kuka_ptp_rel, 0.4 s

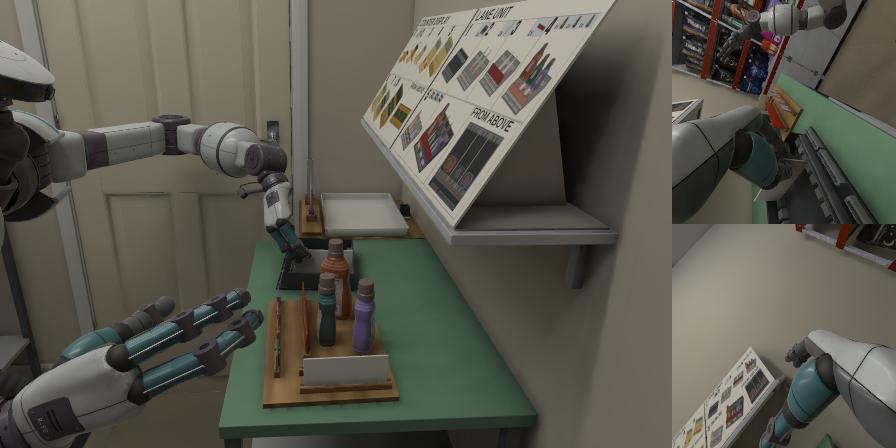R joints 39 19 55 132 -98 52 -132, 544 -509 291, 71 68 17, 60 -71 36, 119, tips 21 -14 152, 30 130 154, 6 130 155. L joints 124 59 -89 116 103 -41 -63, 717 101 68, 51 -17 -84, 23 97 -6, 0, tips 22 -49 152, 31 -66 154, 5 -66 154. Torso joints 271. Camera 602 -949 548, 18 92 -36, 98 -18 2

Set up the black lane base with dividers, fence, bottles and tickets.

L: PTP_REL {A1 -0.54, A2 0.02, A3 -0.43, A4 -0.04, A5 -0.39, A6 0.66, A7 -0.32}
L: SET_thumb({thumb_x -0.9, thumb_y 4.6, thumb_z 2.5})
L: SET_index({index_x 0.2, index_y -3.2, index_z 1.9})
L: SET_middle({middle_x 0.1, middle_y -2.2, middle_z 1.0})
